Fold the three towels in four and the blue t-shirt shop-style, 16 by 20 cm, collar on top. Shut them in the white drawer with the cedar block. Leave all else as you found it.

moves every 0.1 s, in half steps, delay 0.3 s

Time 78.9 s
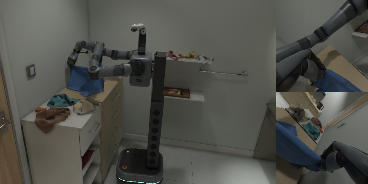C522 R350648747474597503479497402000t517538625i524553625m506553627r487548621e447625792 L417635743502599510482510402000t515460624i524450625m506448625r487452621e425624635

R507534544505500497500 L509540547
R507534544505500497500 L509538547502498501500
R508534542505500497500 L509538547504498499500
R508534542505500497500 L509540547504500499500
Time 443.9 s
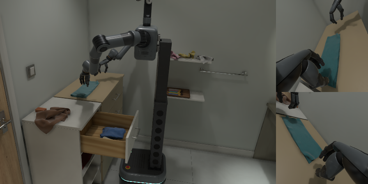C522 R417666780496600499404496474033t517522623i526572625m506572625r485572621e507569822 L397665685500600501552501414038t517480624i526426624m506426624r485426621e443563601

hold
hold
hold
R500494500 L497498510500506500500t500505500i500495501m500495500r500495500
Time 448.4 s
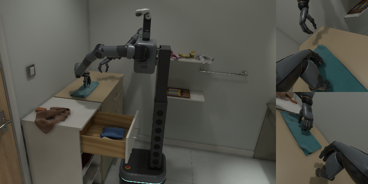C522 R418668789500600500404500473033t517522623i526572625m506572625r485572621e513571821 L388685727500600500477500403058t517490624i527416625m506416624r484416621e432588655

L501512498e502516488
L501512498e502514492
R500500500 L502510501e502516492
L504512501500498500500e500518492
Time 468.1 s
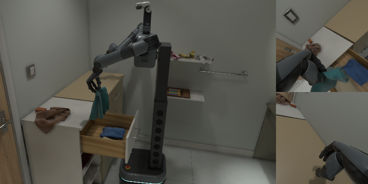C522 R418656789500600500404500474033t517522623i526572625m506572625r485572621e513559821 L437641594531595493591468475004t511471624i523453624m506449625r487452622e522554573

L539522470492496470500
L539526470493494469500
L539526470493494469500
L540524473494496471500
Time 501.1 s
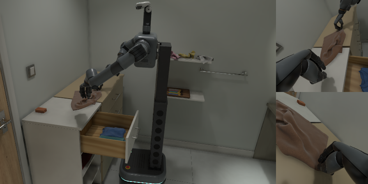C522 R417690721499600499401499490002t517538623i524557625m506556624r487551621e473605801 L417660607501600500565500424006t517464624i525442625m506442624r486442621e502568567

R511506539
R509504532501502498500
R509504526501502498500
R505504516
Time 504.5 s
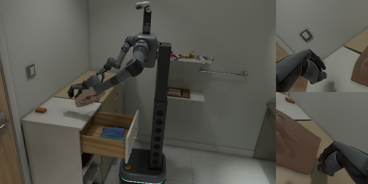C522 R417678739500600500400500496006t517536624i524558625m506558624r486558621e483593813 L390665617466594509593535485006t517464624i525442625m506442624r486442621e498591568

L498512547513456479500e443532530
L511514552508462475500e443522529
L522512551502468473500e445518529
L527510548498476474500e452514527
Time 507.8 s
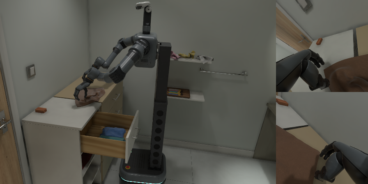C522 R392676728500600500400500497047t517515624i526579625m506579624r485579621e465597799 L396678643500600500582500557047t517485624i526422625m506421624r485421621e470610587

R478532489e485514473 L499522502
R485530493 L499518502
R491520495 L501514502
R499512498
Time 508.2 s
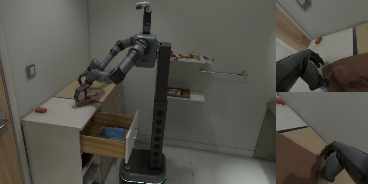C522 R382680724500600500400500498048t517515624i526579625m506579624r485579621e461601791 L396682643501600500582500557048t517485624i526422625m506421624r485421621e470612588

hold
hold
hold
R498504501 L498504499
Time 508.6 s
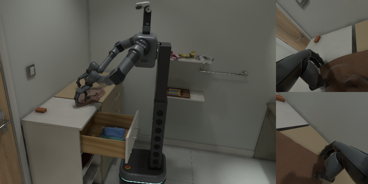C522 R380686722500600500400500498048t517515624i526579625m506579624r485579621e459603788 L396686643501600500582500557048t517485624i526422625m506421624r485421621e470614589

R496508501 L498508499499500502500
R498510501 L500510500
R498508499 L502510501
R498508499502500501500 L502510501
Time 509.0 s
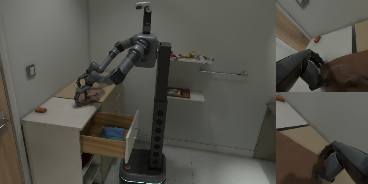C522 R380686722499600500400499498048t517515624i526579625m506579624r485579621e459603788 L396686643500600500582500557048t517485624i526422625m506421624r485421621e470614589

R498510501 L500510500
R499510502 L500512500
R500510500 L502510501499500502500
L502506501
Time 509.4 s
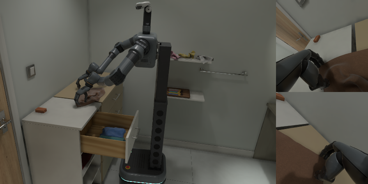C522 R379688722499600500400499498048t517515624i526579625m506579624r485579621e459604786 L395688643500600499582501557048t517485624i526422625m506421624r485421621e470615590

hold
L500500500
hold
hold
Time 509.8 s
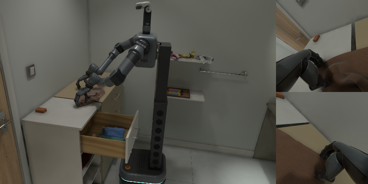C522 R379690722499600500400499498048t517515624i526579625m506579624r485579621e459605786 L396690643499600499582502558048t517485624i526422625m506421624r485421621e471616590

hold
R499502502 L500502500
R499504502 L500504500
R500508500 L500508500
R501508498 L500508500
R501508498 L500510500
R500510500m500500501 L500512500
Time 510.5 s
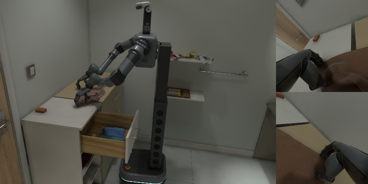C522 R378691723499600500400499498048t517515624i526579625m506579624r485579621e459606786 L395691643499600499582502558048t517485624i526422625m506421624r485421621e471616591

Rt500499500
L501510498
Lm500500501
R500510500 Li500499500
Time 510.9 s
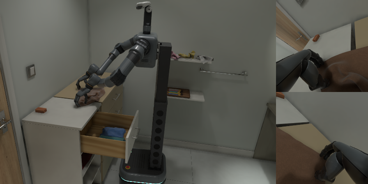C522 R379691722499600500400499498047t516515623i526579625m506579624r485579621e459606785 L395692643498600499582502557048t516485623i526421625m506421624r485421621e470616591

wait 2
R500510500501502498500t501505500i500495500m500495500r500495500 L500510500501500498500t500495500i500505500m500505500r500505500
R499510502499502496500
R499510502499500496500m500495500 L501510498501500496500m500506500r500505500
Rt500504500i500495500m500495500r500496500 Lt501496500i500505500m500505500r500505500
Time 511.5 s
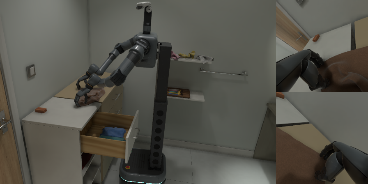C522 R378691722499600500400499498047t516515623i526579625m506579625r485579621e459606785 L395692643498600499582502557048t517485623i526421625m506421625r485421621e471616591

Rt500504500i500495500m500495500r500496500 Lt500496500i500505500m500505500r500505500
Ri500495500m500495500r500496500 Lt500496500i500505500m500505500r500505500
Rt500504500i500495500m500495500r500496500 Lt500495500i499506500m500505500r500505500
Rt500504500i500495500m500495500r500496500 L500512500i499506500m500505500r500505500
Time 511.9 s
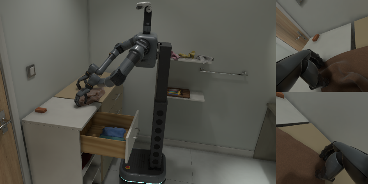C522 R378691722500600500400500498039t517519623i526574625m506574625r485574621e459606785 L395692643500600500582500557040t516482624i526426625m506426625r485427621e471616591

R499512502t500504500i500495500m500495500r500496500 Lt500495500i499506500m500505500r500505500
Rt500505500i500495500m500495500r500496500 L501510498t501495500i499506500m500505500r500505500
Ri500495500m500495500r500496500 Lt501494500i499506500m500505500r500505500
R499510502t501505500i500495500m500495500r500496500 Lt501494500i499507500m500505501r500505500
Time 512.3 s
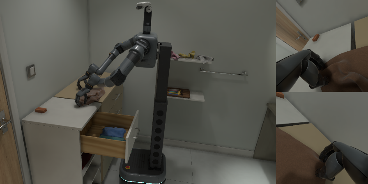C522 R378691722500600500400500498031t516521623i526569625m506568624r485569621e459606785 L395692643499600500582501557032t516479624i526431625m506431624r486433621e470616591

Rt501506500i500495500m500495500r500496500 L500512500t500494499i499507499m500504500r500505500
Rt501506500i499495500m500496500r500496500 Lt500494500i499507499m500505500r500505500
Rt500506500i499495500m500496500r500496500 Lt500494500i499507500m500505500r500505500
R499512502t500507500i499494500m500496500r500496500 Lt500495500m500505500r500505500
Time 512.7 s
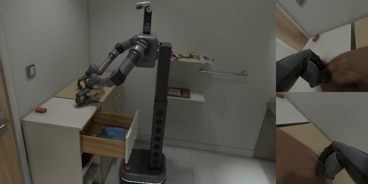C522 R378691722501600500400501498021t516525624i525562625m506561624r486563621e459606785 L395691643499600500582501557020t517475624i525437625m506438625r486440621e471616591

Rt500507499i499494499m500495500r500496500 L501510498t500493500i499506500m500505500r500505500
Rt501508499i499493499m500495500r500496500 Lt501493499i499508498m500505500r500505500
Rt501503499i499494499m500495500r500496500 Lt501493500i499508498m500505500r500505500
R499510502m500495500r500496500 L502512499t501497499i500504499m500506500
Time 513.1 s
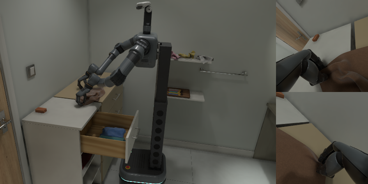C522 R378691722501600500400501498011t516529624i524557625m506557624r486559621e459606785 L395691644499600500582501557009t516470624i524444626m506444625r487446621e470616591

Ri500495499m500494500r500495500 Lt501495499i500504499m500501500
Rt501507499i500497499m500499499r501494500 Lt502486496i499509497m500504498
Rt502515496i499493497m500498498 Lt502478493i499513495m500505497r500501500
Rt503523493i499490496m500496497 Lt503474491i499515494m500507496
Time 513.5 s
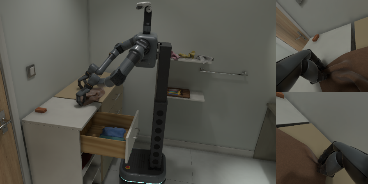C522 R378691722501600500400501498005t516530624i524552625m506552625r487554621e459606784 L395691644499600500582501557004t516468625i524447626m506448626r487451621e470616591

R501510502t503524492i499488495m500494497
Rm500494497 Lm500506497
hold
R501504502 L501504498
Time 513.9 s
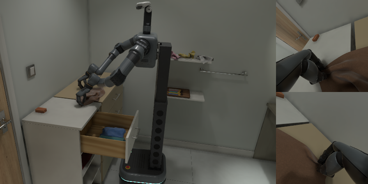C522 R378691722501600500400501498002t516532624i524551625m506551625r487549621e459606784 L395691644500600500582500557002t515467624i524448625m506449625r487452621e470616591

R501490504 L498492499
R500472506 L496474501500502500500
R500452508 L493452502
R503442511501502502500 L491440503501506498500
R502436513501504502500 L486434506501512498500
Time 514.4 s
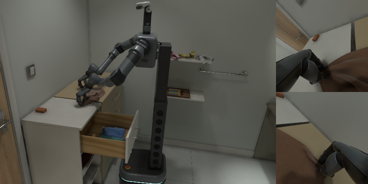C522 R379690723501600500400501498002t516533624i524551625m506552625r487549621e459605785 L395691643500600500582500557002t515466624i524448625m506449625r487452621e471616591

R501434517500506500500e501460525 L480432511500516500500e485466487
R498436520501508498500e501456525 L475436513500516500500e480466492
R497438524501508498500e503462524 L469438518500516500500e480470496
R497438524500506500500e507464523 L469438520500516500500
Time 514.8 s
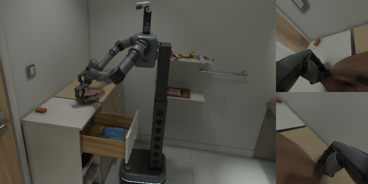C522 R379680725500600501400500499002t516533624i524551625m506552625r487548621e460600791 L393681644501600500584499554002t515466624i524448625m506449625r487452621e469612588

R499436525500506500500 L471438520500516500500
R499438525500506500500 L471438518500516500500
R497440524501506498500 L469438518500518500500
R497440524501508498500 L469440520500518500500
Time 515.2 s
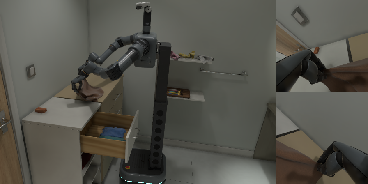C522 R378666729500600500400500505002t516533624i524551625m506552625r487548621e461591796 L387666647500600500590500544002t516466624i524448625m506449625r487452621e465605587

R495440524500508500500 L466442521500516500500
R497444524500508500500 L466442523500516500500
R497444524500508500500e509464513 L465442525500518500500
R497444524500506500500 L467444525500518500500
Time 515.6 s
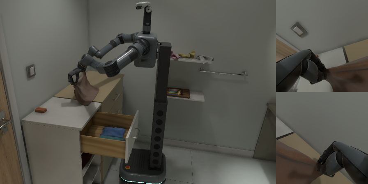C522 R378651736500600500401500510002t516533624i524551625m506552625r487548621e462584800 L380651652500600500595500530002t516466624i524448625m506449625r487452621e460600588

R496442526501508498500 L467442525502516501500e474474515
R497442524501508498500 L469442526502516501500e474472515
R495440524500508500500 L470442524500518500500
R497442524500508500500 L472440523500518500500
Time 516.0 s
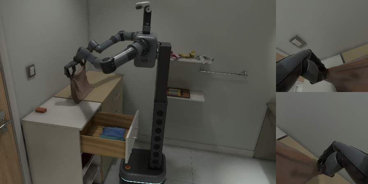C522 R377638741500600500401500516002t516533624i524551625m506552625r487548621e464577803 L372639657501600500598499517002t516466624i524448625m506449625r487452621e455596591

R497442522500508500500 L476442524500516500500
R500448519500508500500 L480448523499516502500
R500458515500506500500 L485458516499514502500
R501470511502504499500 L490470512502510501500
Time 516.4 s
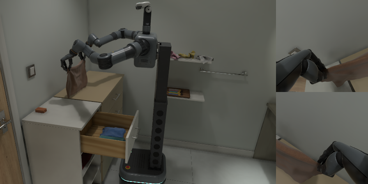C522 R376626746500600500402500522002t516533624i524551625m506552625r487548621e466572805 L365626663501600500600499505001t516466624i524448625m506449625r487452621e449590595

R500480506 L494480506
R499492502500502500500 L497492503500502500500
hold
hold
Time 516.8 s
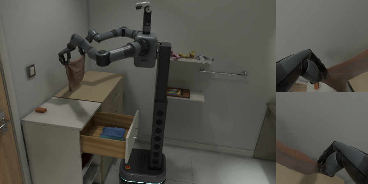C522 R376616750500600500404500527002t516533624i524551625m506552625r487548621e468568806 L362617667500600500600500494001t516466624i524448625m506449625r487452621e446586599

hold
R502500501
hold
R502500499 L501500498
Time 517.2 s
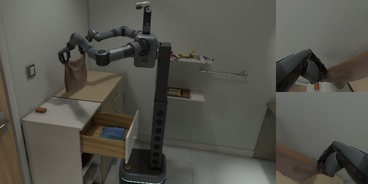C522 R375615750500600500404500527002t515533624i524551625m506552625r487548621e468568806 L361616667500600500600500494001t516466624i524448625m506449625r487452621e445586599

hold
hold
hold
hold
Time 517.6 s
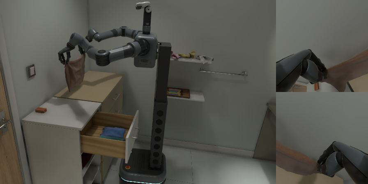C522 R376615750500600500404500527002t515533624i524551625m506552625r487548621e468568806 L361616667500600500600500494001t516466624i524448625m506449625r487452621e445586599

hold
hold
hold
hold
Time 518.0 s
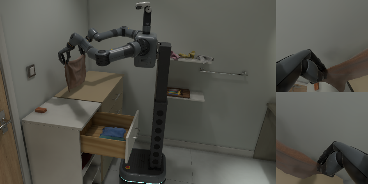C522 R376615750500600500404500527002t515533624i524551625m506552625r487548621e468568806 L361616667500600500600500494001t516466624i524448625m506449625r487452621e445586599

hold
hold
hold
hold
